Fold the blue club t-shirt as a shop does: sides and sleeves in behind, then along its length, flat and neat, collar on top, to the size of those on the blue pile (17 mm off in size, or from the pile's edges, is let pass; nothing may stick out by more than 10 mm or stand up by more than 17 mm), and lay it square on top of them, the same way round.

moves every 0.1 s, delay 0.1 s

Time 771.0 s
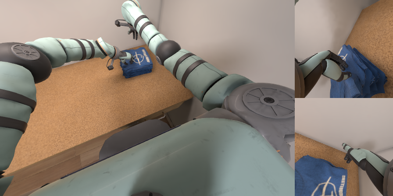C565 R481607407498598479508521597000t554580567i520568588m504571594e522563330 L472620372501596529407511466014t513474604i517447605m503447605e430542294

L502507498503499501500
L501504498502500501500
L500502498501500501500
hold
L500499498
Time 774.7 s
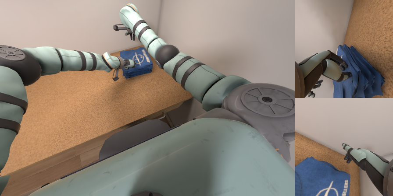C565 R477609407500599487499513599000t554580567i520568588m504571594e522567329 L475624369491586551407511466014t513474604i517447605m503447605e422544292

R494507498506494500500 L501500497511499503500
R494508498506494500500 L500500497511498503500
R495510498505494500500 L500500498510498503500i501500500
R496511498505493500500 L501500499507499502500
R497511498506493500500 L501500499504500501500
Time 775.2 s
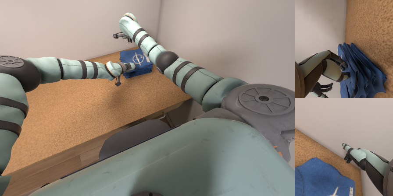C565 R473615407501600497487503599000t554580567i520568588m504571594e523573327 L474624368484573567407512465014t512474604i518447605m503447605e419549291

R497511498506494501500 Lt501500500
R497512498505494501500
R499514499505494500500
R499514499505494500500
R500514499505494500500 Lt500501501i499499500
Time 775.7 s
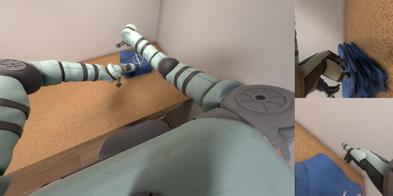C565 R471622407501600508475493597000t554580567i520568588m504571594e526579325 L475624368484570569407512466014t513474604i518448605m503447605e418551290

R500513499505494500500
R501511498504496500500
R501508498503497500500 Lt501500500
R501504499
R501502499501499501500
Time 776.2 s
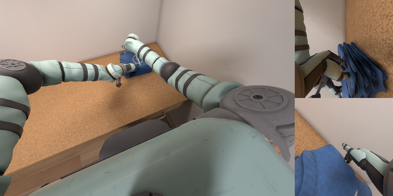C565 R471630408500599516466485593000t554580567i520568588m504571594e528582323 L475625368484570569407512466014t512474605i517447605m503447605e418551290

R500500498
R500499498500499500500
Li501500501
hold
hold
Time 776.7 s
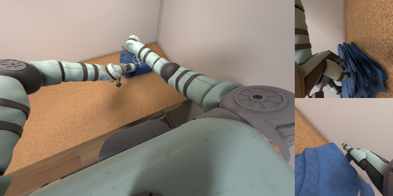C565 R471631408499599516465484592000t554580567i520568588m504571594e529583323 L475625368484570569407512466014t513474605i518447606m503447605e418551290

Lt500500499
R501498499 Li500499500
R500498500
hold
Li500499499
R501498498
Lt501500501
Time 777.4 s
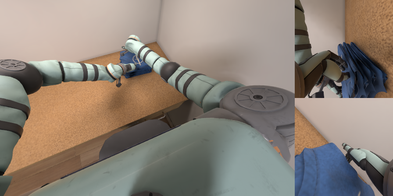C565 R471631408499599516465484592000t554580567i520568588m504571594e528582324 L475625368484570569407512466014t513474604i518448605m503447605e418551290

R501498497 Lt501500500m500501500
R502498495 Lt501493498i499504499m500503499
R502498494 Lt501487496i499509498m500505498
R502498494 Lt501487496
R502498495 Lt501493498
